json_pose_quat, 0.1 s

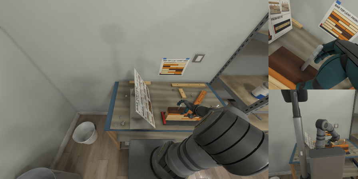R 346 -159 168, 15 25 -96, 99 -3 15, 54, tips 13 6 104, 17 72 105, 4 73 106. Base. Head 0 47. Camera 19 158 713, 68 0 -73, 0 -100 0
{"arm": {"position": [0.346, -0.159, 0.168], "rotation": [0.034, -0.702, -0.697, -0.142], "gripper": 0.054, "thumb": [0.013, 0.006, 0.104], "index": [0.017, 0.072, 0.105], "middle": [0.004, 0.073, 0.106]}, "base": [0.000, 0.000, 0.000], "head": [0.000, 0.819]}

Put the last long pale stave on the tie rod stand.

{"arm": {"position": [0.354, -0.157, 0.224], "thumb": [0.013, 0.005, 0.104]}}
